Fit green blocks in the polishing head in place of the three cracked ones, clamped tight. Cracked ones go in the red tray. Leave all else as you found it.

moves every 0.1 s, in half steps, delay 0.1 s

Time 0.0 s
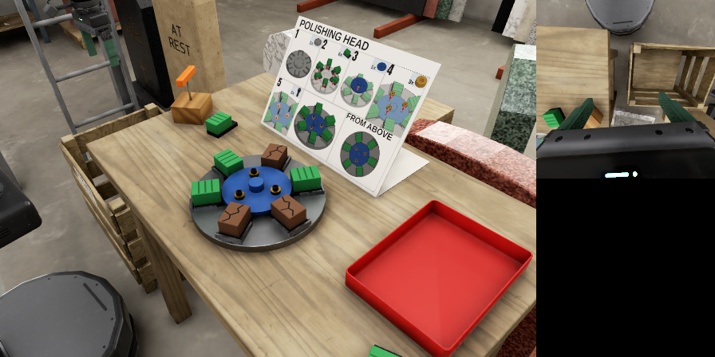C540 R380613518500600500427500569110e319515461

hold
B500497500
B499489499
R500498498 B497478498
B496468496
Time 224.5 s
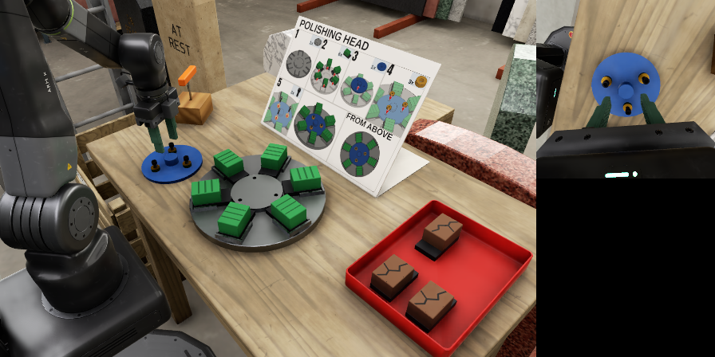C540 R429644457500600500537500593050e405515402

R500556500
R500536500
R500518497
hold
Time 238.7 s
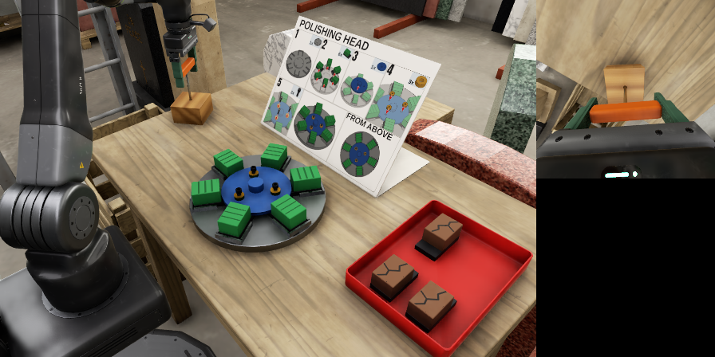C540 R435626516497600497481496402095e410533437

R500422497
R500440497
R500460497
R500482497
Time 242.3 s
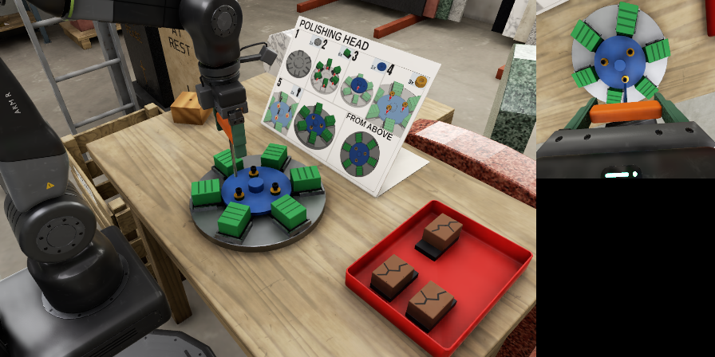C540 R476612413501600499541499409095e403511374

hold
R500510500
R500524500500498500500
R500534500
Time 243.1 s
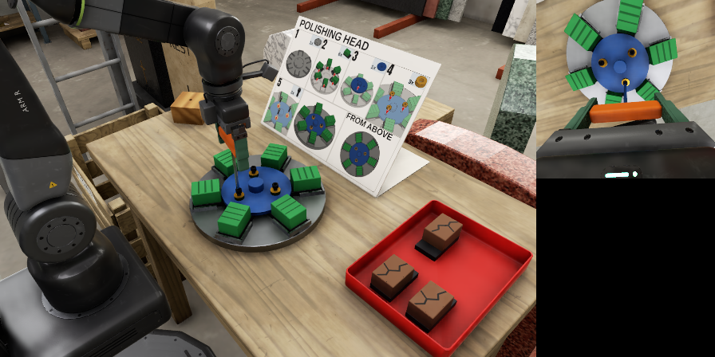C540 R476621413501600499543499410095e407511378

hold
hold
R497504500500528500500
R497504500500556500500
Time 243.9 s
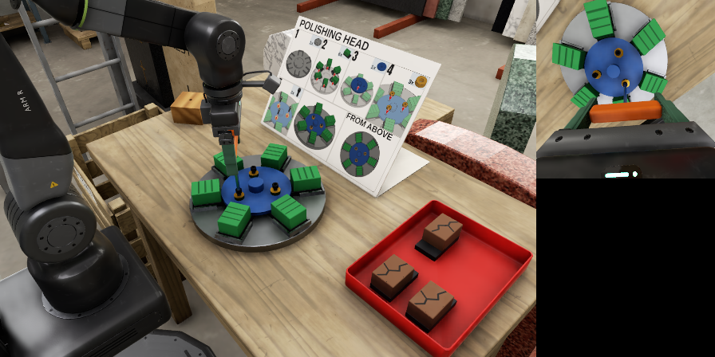C540 R476622413501600498496498400095e408512378

R500500500502580501500
R499500502501580498500
R499500502501590498500
R499502502500600500500
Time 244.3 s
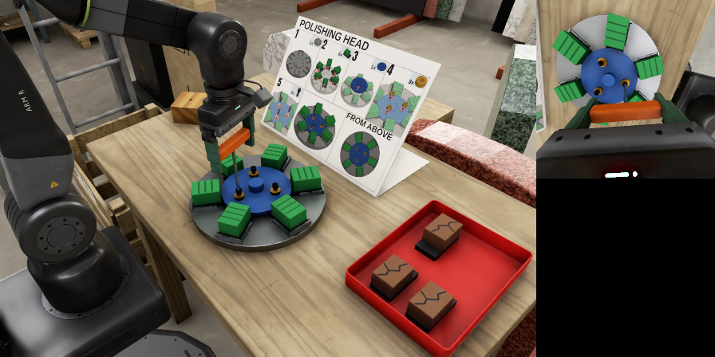C540 R476622413500600498439498420095e408512379

R500502500502608501500
R499504502502612501500
R499502502500614500500
R499502502500616500500
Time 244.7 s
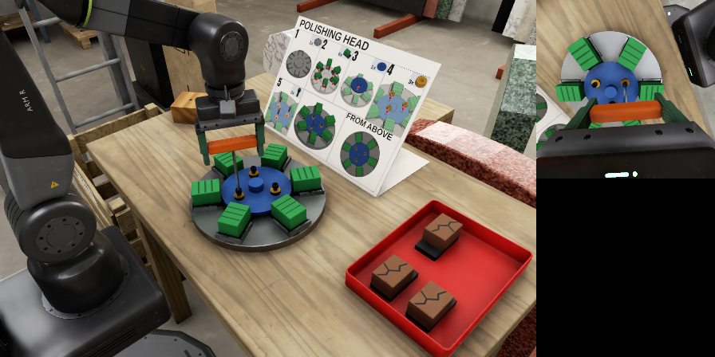C540 R476623413499600498401499488095e409512379

R500502500501616498500
R500502500503614500500
R500502500502614501500
R502502501500614500500
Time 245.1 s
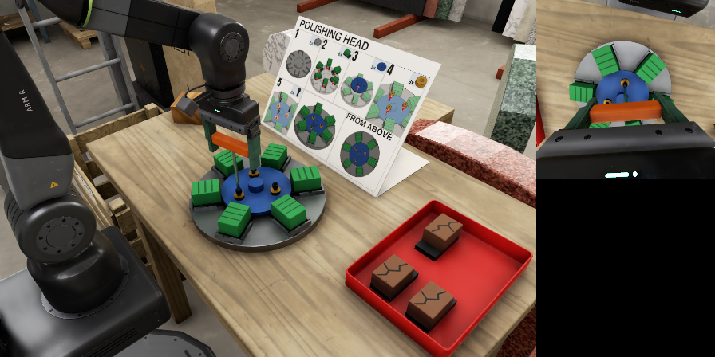C540 R476623413498600500426499568095e409512379

R500502500500614500500
R500502500501614498500
R500502500501614498500
R500502500500614500500
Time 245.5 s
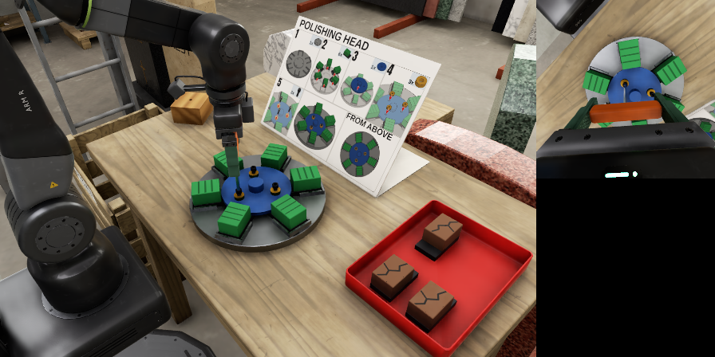C540 R476623413499600501503499600095e408512379

R500502500500614500500
R500502500501614498500
R500502500501614498500
R500502500500614500500
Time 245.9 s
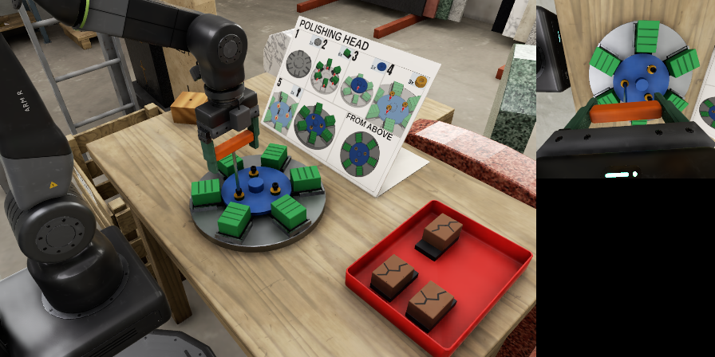C540 R476623413500600501578499563095e408512378

R500502500500616500500
R498502499501616498500
R498502499501614498500
R498502499500604500500
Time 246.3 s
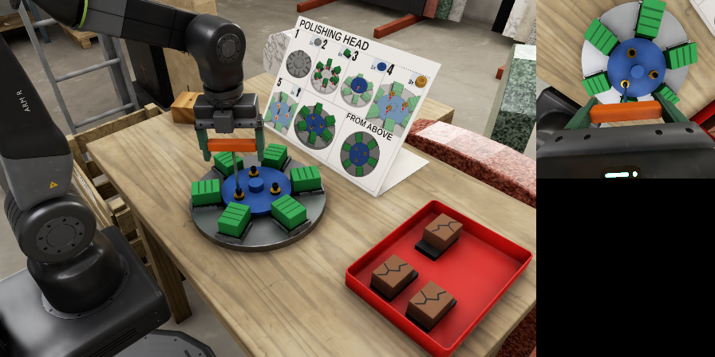C540 R476623413502600501596499471095e407511378

R500502500500550500500
R500502500500496500500
R500502500500484500500
hold
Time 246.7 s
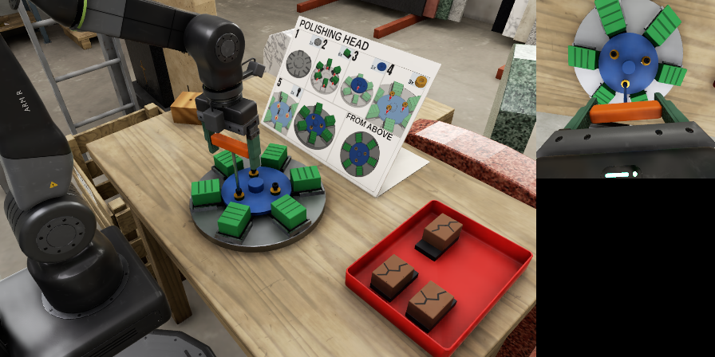C540 R476623413502600500583499444095e407512378

hold
R498494499
R498486499500490500500
R500484500500450500500
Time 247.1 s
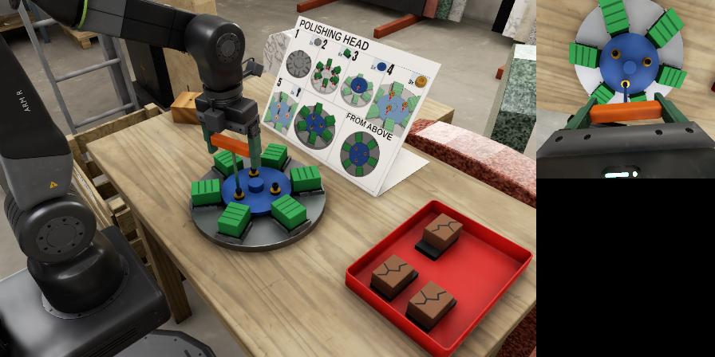C540 R476622413502600500585499447095e407511377

R500486500500410500500
R500492500500392500500
R500498500500390500500
R500500500502388501500
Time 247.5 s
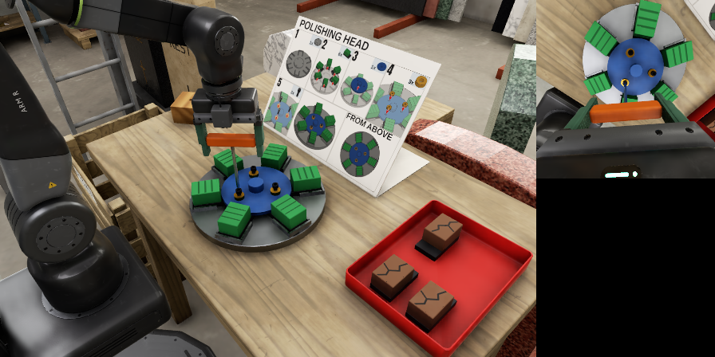C540 R476620413501600501600499499095e406511377

R500498500502388501500
R500498500500388500500
R499500502500388500500
R499500502500388500500
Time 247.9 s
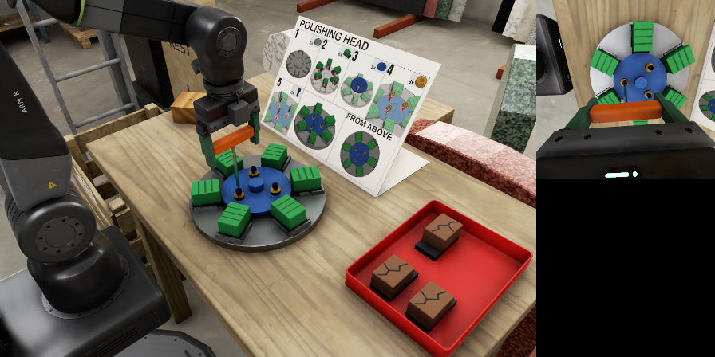C540 R476620413500600502567499574095e406511377

R500500500500388500500
R498498499500388500500
R498498499500388500500
R500498500500388500500
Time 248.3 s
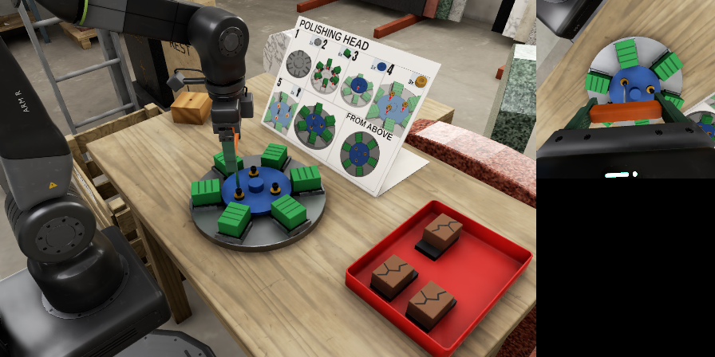C540 R476620413498600501489499599095e407511378

R499500502500388500500
R499500502500388500500
R498500499500388500500
R498498499500388500500
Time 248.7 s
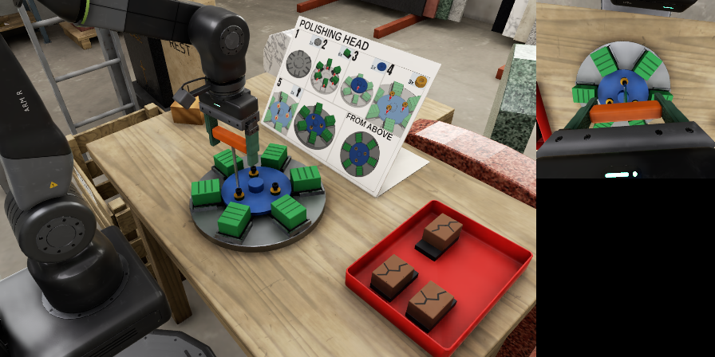C540 R476620413498600499413499549095e408512378

R498498499500388500500
R498500499500388500500
R498500499501388498500
R500498500501388498500
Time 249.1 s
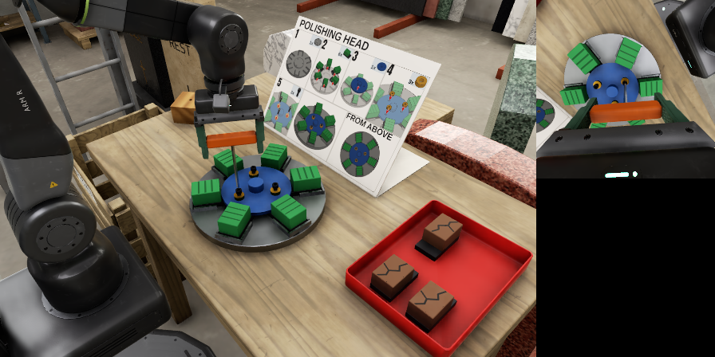C540 R476620413499600498406498467095e407511378

R500498500500388500500
R498502499500388500500
R498504499500394500500
R498506499500420500500
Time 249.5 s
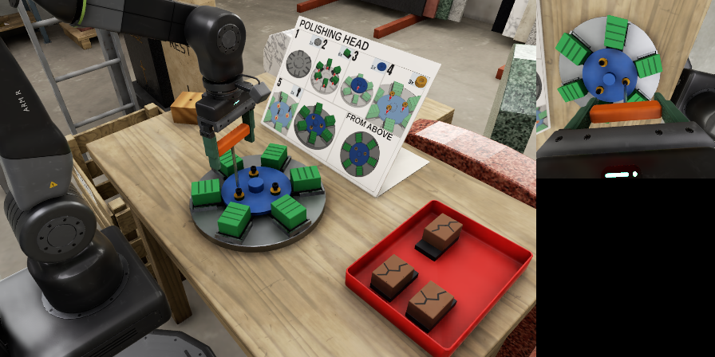C540 R476620413501600498461499408095e406511377

R500508500500450500500
R500510500500476500500
R500512500
R500510500
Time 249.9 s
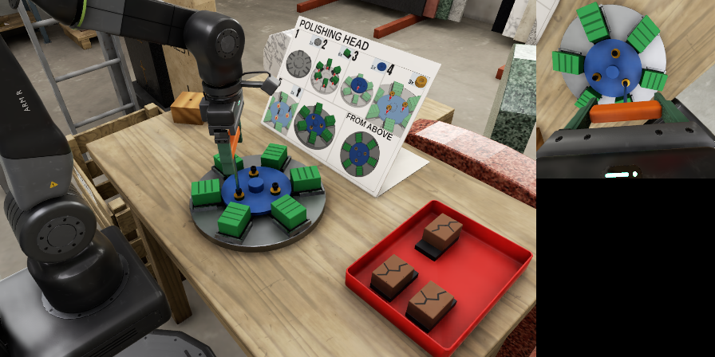C540 R476622413501600498493499400095e407511378

hold
hold
R500502500500550500500
R500502500500598500500
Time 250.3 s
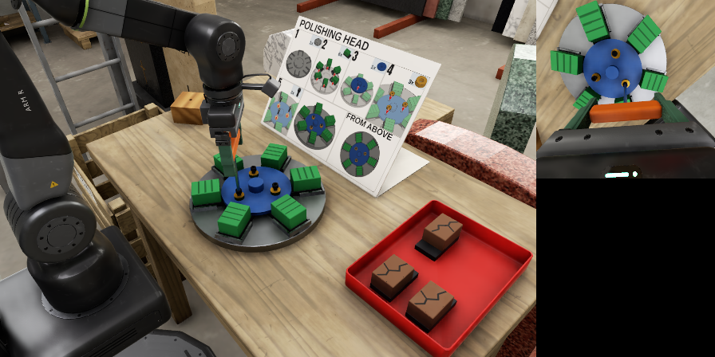C540 R476623413501600498489498401095e408512379

R500502500500616500500
R499502502500620500500
R499502502500622500500
R499502502500620500500
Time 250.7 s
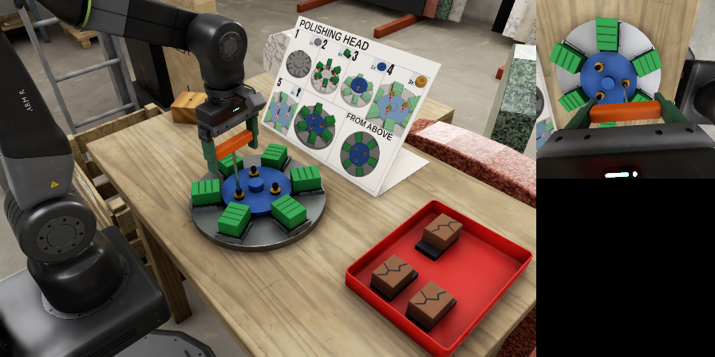C540 R476623413500600498417498444095e409512379

R500502500501620498500
R500502500503620500500
R500502500502620501500
R502502501500620500500
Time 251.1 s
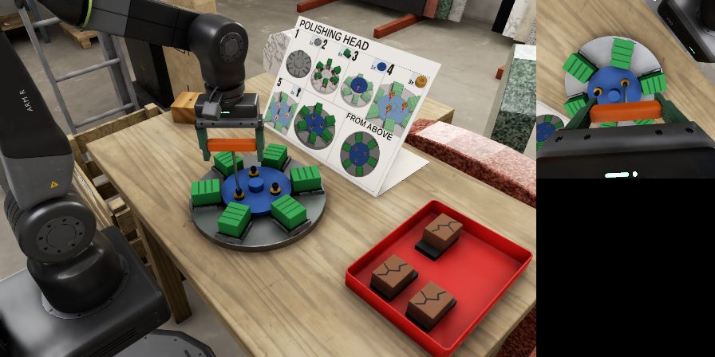C540 R476623413499600499402499518095e409512379

R500502500500620500500
R500502500500620500500
R500502500500620500500
R500502500500620500500
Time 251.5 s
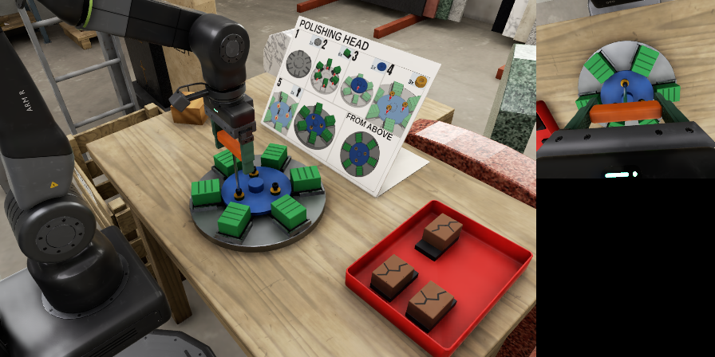C540 R476623413498600500462499593095e409512379

R500502500501620498500
R500502500501620498500
R500502500500620500500
R500502500502620501500
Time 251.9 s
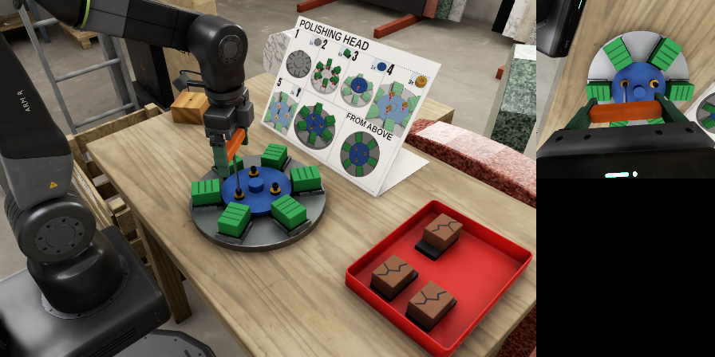C540 R476623413500600501538499592095e408512378

R500502500500620500500
R500502500500620500500
R500502500501620498500
R498502499501620498500
